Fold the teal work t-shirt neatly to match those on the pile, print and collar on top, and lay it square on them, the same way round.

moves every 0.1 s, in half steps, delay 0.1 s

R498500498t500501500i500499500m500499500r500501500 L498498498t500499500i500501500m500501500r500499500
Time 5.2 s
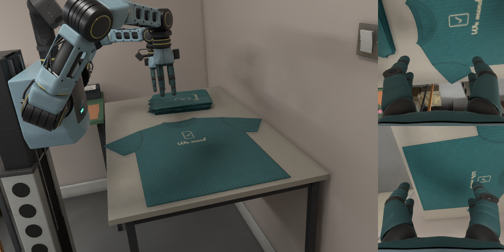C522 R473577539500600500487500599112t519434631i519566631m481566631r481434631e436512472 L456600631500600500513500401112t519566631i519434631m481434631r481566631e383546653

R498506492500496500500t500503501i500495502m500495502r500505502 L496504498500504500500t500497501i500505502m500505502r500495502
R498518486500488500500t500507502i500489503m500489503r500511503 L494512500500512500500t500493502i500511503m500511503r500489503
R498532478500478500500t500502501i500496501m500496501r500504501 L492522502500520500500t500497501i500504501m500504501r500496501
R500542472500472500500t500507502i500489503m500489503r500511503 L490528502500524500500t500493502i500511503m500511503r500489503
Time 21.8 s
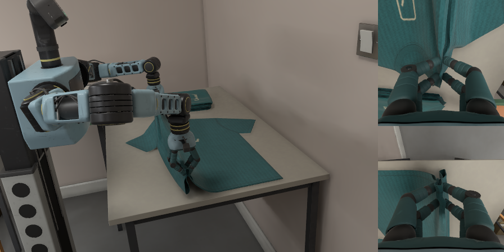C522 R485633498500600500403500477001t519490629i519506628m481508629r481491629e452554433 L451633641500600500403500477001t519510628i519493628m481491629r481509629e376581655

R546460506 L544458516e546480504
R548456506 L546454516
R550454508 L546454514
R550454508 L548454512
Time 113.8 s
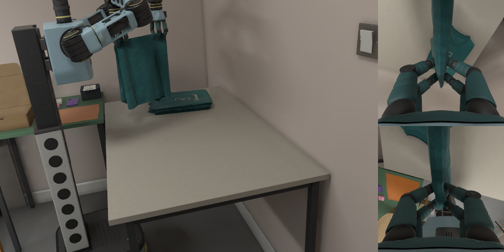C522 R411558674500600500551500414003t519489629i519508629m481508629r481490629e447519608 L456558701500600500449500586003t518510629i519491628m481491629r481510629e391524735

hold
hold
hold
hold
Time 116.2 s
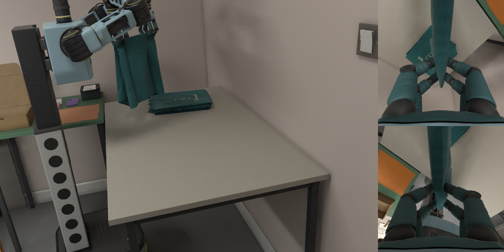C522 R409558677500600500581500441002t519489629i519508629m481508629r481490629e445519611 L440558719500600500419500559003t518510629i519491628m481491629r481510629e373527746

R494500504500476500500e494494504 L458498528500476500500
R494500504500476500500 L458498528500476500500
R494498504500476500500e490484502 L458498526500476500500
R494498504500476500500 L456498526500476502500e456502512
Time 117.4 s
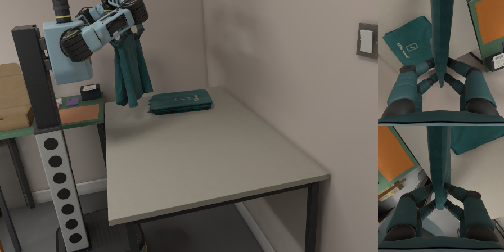C522 R406559681500600500597500477002t519489629i519508629m481508629r481491629e442518615 L418559732501600500403501522002t518510629i519491628m481491629r481510629e350532752

R492506506502478500500 L454506514500478502500
R492506506502478500500 L456506512500478502500
R494508506500480500500 L458508512500480502500
R494510504500480500500 L460508510500480500500
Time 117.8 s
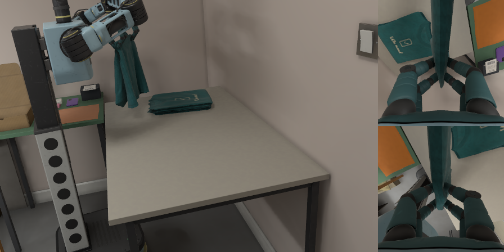C522 R405560683500600500599500487002t519489629i519508629m481508629r481491629e442519616 L412560734500600500401500513002t518510629i519491628m481491629r481510629e343534752

R494512504500482500500 L462512508500482500500
R494514504500482500500 L464514506500482500500
R494518504500484500500 L466518504500484502500
R496522502500484500500 L468520504500484502500
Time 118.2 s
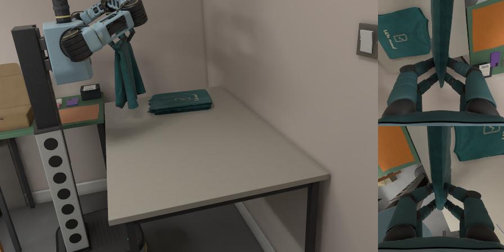C522 R405562684500600500600500497002t519489629i519508629m481508629r481491629e441521617 L406563735500600500400500503002t518510629i519491628m481491629r481510629e337536751

R496524502502486500500 L470522504500486500500
R496524502502486500500 L472524504500486500500
R496524502502488500500 L474524502500486500500
R494524502500488500500 L474524500500488500500
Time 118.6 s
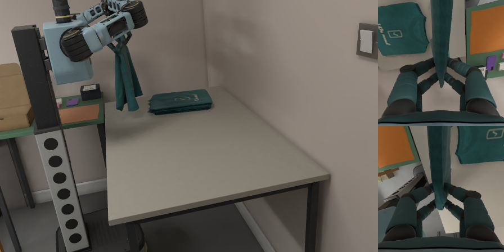C522 R404566685500600500600500504002t519489629i519508629m481508629r481491629e441523618 L402567737500600500400500496002t518510629i519491628m481491629r481510629e332539750

R496524500500488498500 L476524500500488500500
R496522500500490498500 L478520500500490500500
R498516500 L486514500
R498508498 L492506498
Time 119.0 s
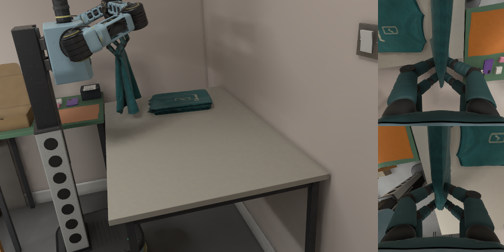C522 R404570685500600500600500510002t519489629i519508629m481508629r481491629e441524619 L399570737500600500400500490002t518510629i519491628m481491629r481510629e327540749

hold
hold
hold
hold
L498498498500498500500
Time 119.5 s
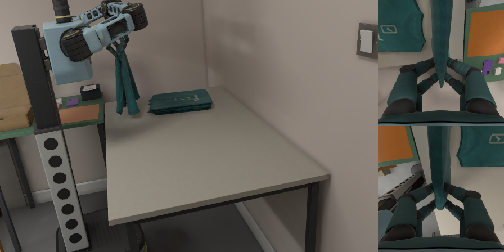C522 R404571685500600500599500510002t519489629i519508629m481508629r481491629e441524619 L398571737500600500401500490002t518510629i519491628m481491629r481510629e327540749

hold
hold
hold
L498498496
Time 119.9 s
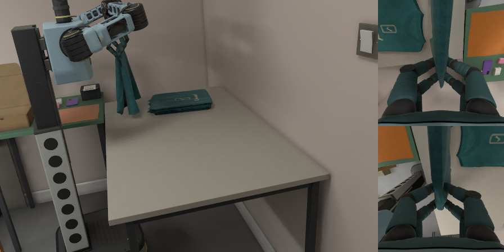C522 R404571685500600500599500510002t519489629i519508629m481508629r481491629e441524619 L398571737500600500401500489002t518510629i519491628m481491629r481510629e327540749

hold
hold
hold
hold
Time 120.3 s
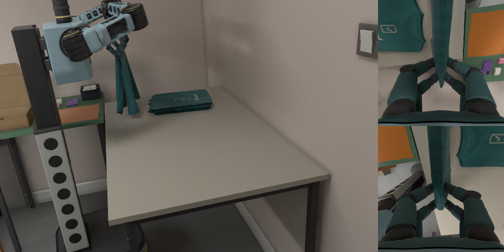C522 R404571685500600500599500510002t519489629i519508629m481508629r481491629e441524619 L398571737500600500401500489002t518510629i519491628m481491629r481510629e327540749

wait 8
R500502498 L500502498
R500508498 L500506498
R502512498 L502510498
R502512496 L502512498
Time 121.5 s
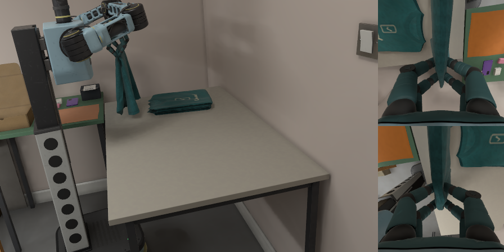C522 R404571685500600500599500510002t519489629i519508629m481508629r481491629e441525619 L398571737500600500401500489002t518510629i519491628m481491629r481510629e327540749

hold
R500504496 L500504496
hold
hold
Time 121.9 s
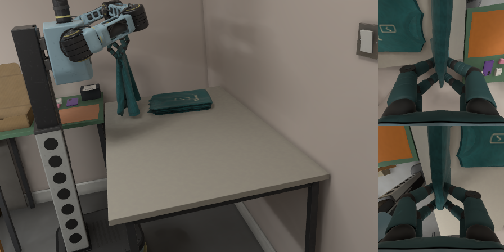C522 R404573685500600500599500510002t519489629i519508629m481508629r481491629e442525619 L399573737500600500401500489002t518510629i519491628m481491629r481510629e327541749

hold
hold
hold
R498498496 B503500500
B512500500
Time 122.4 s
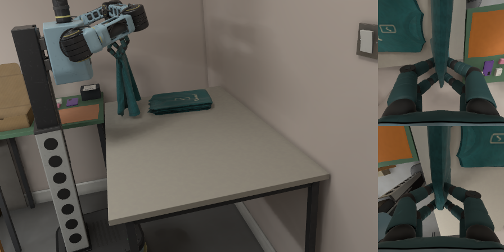C522 R404573685500600500599500510002t519489629i519508629m481508629r481491629e442525619 L399573737500600500401500489002t518510629i519491628m481491629r481510629e327541749

B525500500
B538499500
B546499500
B549499500
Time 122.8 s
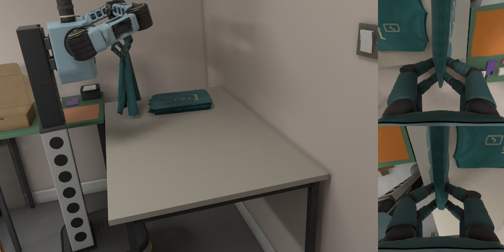C522 R414573689501600500599499510002t519489629i519508629m481508629r481491629e455526624 L408573741501600500401501489002t518510628i519491628m481491629r481510629e340540754

R504500498500498502500 B546499500
B538499500
B526500500
B512500500
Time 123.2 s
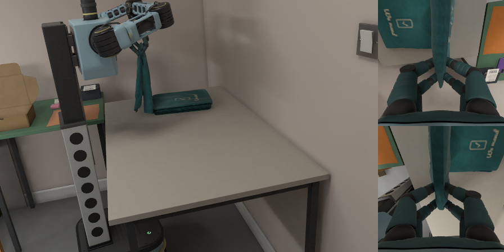C522 R433573696499600500599501511002t519489629i519508629m481508629r481491629e470526629 L427573748500600500401500489002t518510628i519491628m481491629r481510629e355541759

hold
hold
hold
hold
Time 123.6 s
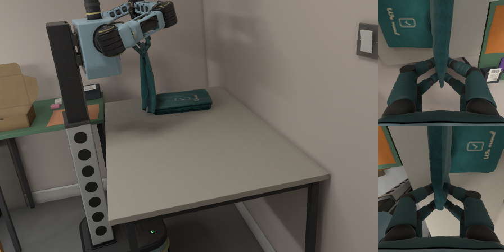C522 R432573696500600500599500511002t519489629i519508629m481508629r481491629e470526630 L426573747500600500401500489002t518510628i519491628m481491629r481510629e355541760

hold
hold
R496498496
hold
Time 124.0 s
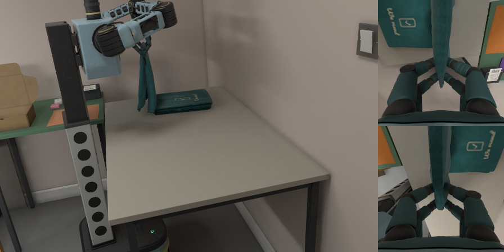C522 R433573696500600500599500511002t519489629i519508629m481508629r481491629e471526630 L428573748500600500401500489002t518510628i519491628m481491629r481510629e356541760

hold
hold
hold
Rm500463470
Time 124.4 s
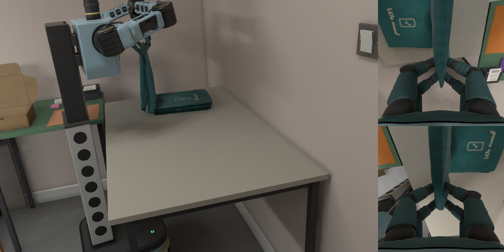C522 R433573696500600500599500511002t519489629i519508629m481508629r481491629e470526630 L427573748500600500401500489002t518510628i519491628m481491629r481510629e356541760

hold
hold
hold
hold
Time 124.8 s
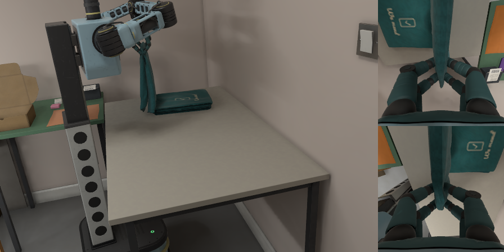C522 R433573696500600500599500511002t519489629i519508629m481509629r481491629e470526630 L427573748500600500401500489002t518510628i519491628m481491629r481510629e356541760

hold
hold
hold
hold
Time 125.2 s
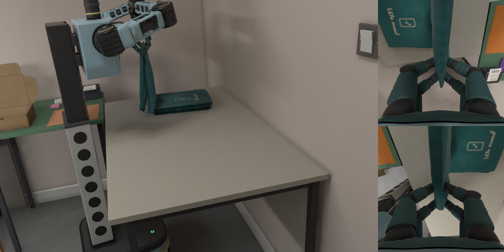C522 R433573696500600500599500511002t519489629i519508629m481509629r481491629e470526630 L428573748500600500401500489002t518510628i519491628m481491629r481510629e356541760

hold
hold
hold
hold
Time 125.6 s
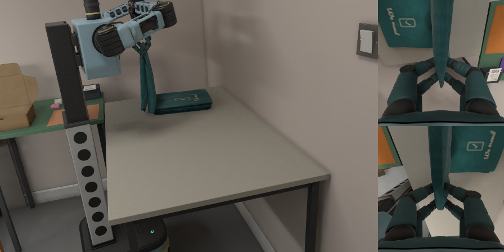C522 R433573696500600500599500511002t519489629i519508629m481509629r481491629e470526630 L427573748500600500401500489002t518510628i519491628m481491629r481510629e356541760

hold
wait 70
R506504498 L506504498
R514512500 L514510500
R522518500 L522518502
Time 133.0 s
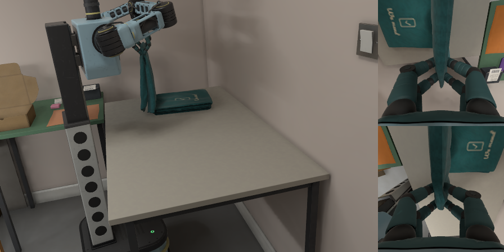C522 R434574696500600500599500511002t519489629i519508629m481509629r481491629e471526629 L428574748500600500401500489002t518510628i519491628m481491629r481510629e356540760

R526522502 L526522502
R530524502 L528524504
R530526502 L530524502
R532528502 L532526504
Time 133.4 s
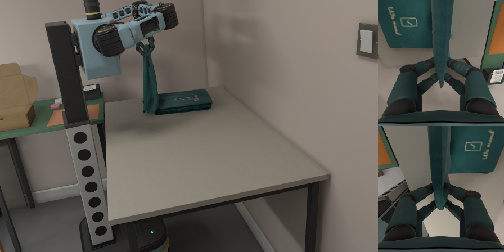C522 R438577697500600500599500511002t519489629i519508629m481509629r481491629e472528628 L433577749500600500401500489002t518510628i519491628m481491629r481510629e360540761

R534530502 L534528502
R536532502 L536530502
R536532502 L536532502
R538534500 L536534502
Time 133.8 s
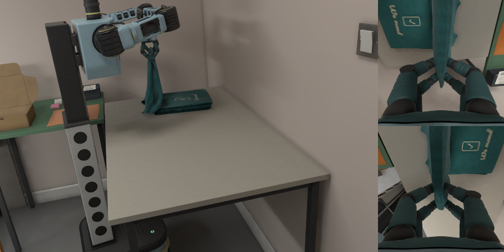C522 R444583698500600500599501511002t519489629i519508629m481509629r481491629e474531627 L438582750500600500401500489002t518510628i519491628m481491629r481510629e364540762

R538534500 L538534502
R538536500502500500500 L538534502
R538536500 L540534502
R540536500504500500500 L538536502
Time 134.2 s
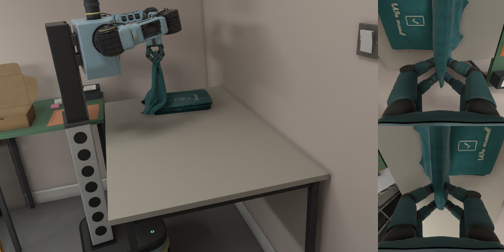C522 R450588699499600500599500511002t519489629i519508629m481509629r481491629e475534626 L445588751500600500401500489002t518510628i519491628m481491629r481510629e370540763

R540536500 L538536500
R538536502 L538536502
R538536502502500498500 L538536502
R538536502 L538534502
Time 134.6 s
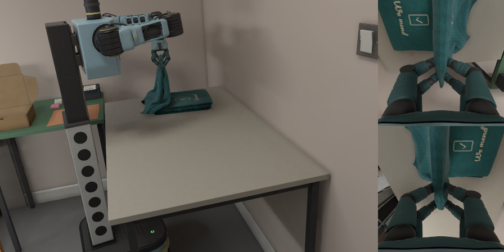C522 R456594700499600501599500511002t519489629i519508629m481509629r481491629e477537625 L451594752500600500401500489002t518510628i519491628m481491629r481510629e375541763

R538536500504500500500 L538534500
R538534500 L536532502
R536532500504500500500 L536532500
R534530500 L534530500
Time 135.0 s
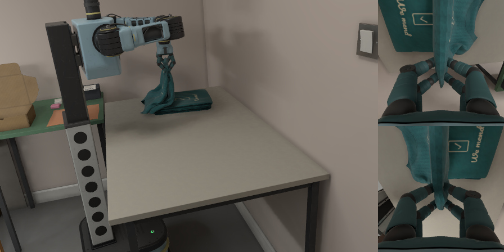C522 R463601701499600503599500510002t519489629i519508629m481509629r481491629e478540624 L458600752500600500401500489002t518510628i519491628m481491629r481510629e381542763

R532528500 L532530500e534502498
R530528500504500500500 L530528500
R528526498 L528526500
R526524498 L526522500
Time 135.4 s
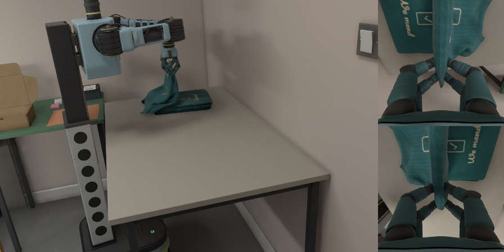C522 R468605701499600504599500510002t519489629i519508629m481509629r481491629e478542623 L462605753500600500401500489002t518510628i519491628m481491629r481510629e387543763

R522522498 L522520500
R514514498 L516514498
R508508498 L508506498
hold
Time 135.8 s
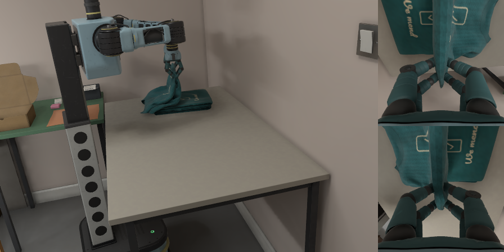C522 R471608701499600505599500510002t519489629i519508629m481509629r481491629e478543623 L466608753500600500401500489002t518510628i519491628m481491629r481510629e390543762

L498498498
hold
hold
hold
hold
hold
R498498496
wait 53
R498496498e500504500 Le504502500
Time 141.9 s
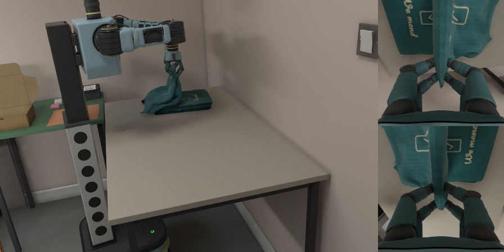C522 R471608701499600505599500510002t519489629i519508629m481509629r481491629e478544623 L465608753500600500401500489002t518510628i519491628m481491629r481510629e390543762

Re500506500 L498496498
hold
Re500516500 Le502520500
Re500520500 Le500528498
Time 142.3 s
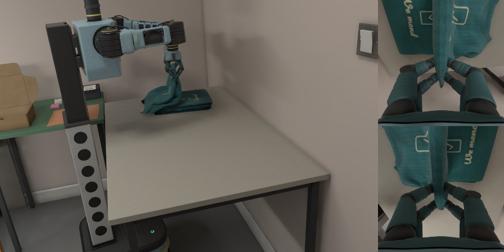C522 R471607701499600505599500510002t519489629i519508629m481509629r481491629e479544622 L465607753500600500401500489002t518510628i519491628m481491629r481510629e389544762

Re500526500 Le500536498
Re500528498 Le502534498
Re498526498 Le502536498
Re498530500 Le504540498
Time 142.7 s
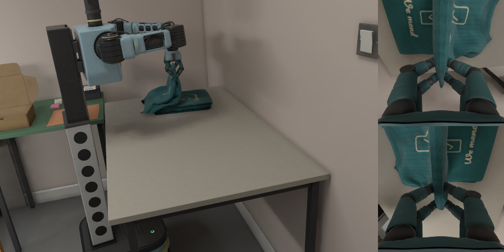C522 R471608701499600505599500510002t519489629i519508629m481509629r481491629e479548622 L465607753500600500401500489002t518510628i519491628m481491629r481510629e389550762

Re496530500 L500496496e504544498
Re496534500 Le506544498
Re496534502 Le506544496
Re496534502 Le506544496
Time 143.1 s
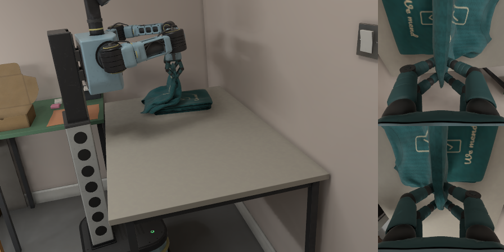C522 R471608701499600505599500510002t519489629i519508629m481509629r481491629e478553622 L466607753500600500401500489002t518510628i519491628m481491629r481510629e389557762

Re494532502 L498498498e506540498
Re494532502 Le508540498
Re494530504 Le508538496
Re494528504 Le508536496
